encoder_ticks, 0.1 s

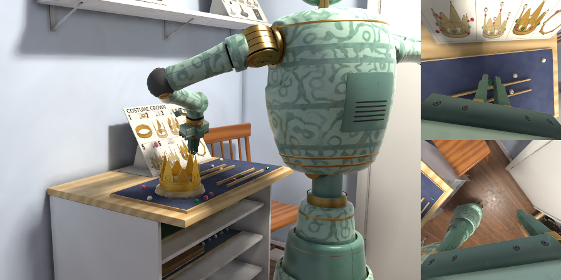R joints 49 86 -24 115 149 -140 82, 351 -448 370, 0 0 -100, 0 -100 0, 110. L joints 64 52 -85 103 70 -68 -91, 501 242 105, 37 -12 -92, 16 -97 19, 14. Torso joints 370. Base. Camera -1072 978 438, 88 -45 -17, -46 -89 0
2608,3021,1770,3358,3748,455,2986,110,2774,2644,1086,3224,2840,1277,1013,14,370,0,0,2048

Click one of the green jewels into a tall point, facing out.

2609,3021,1769,3358,3748,454,2987,110,2810,2701,1088,3174,3096,1232,888,0,370,0,0,2048
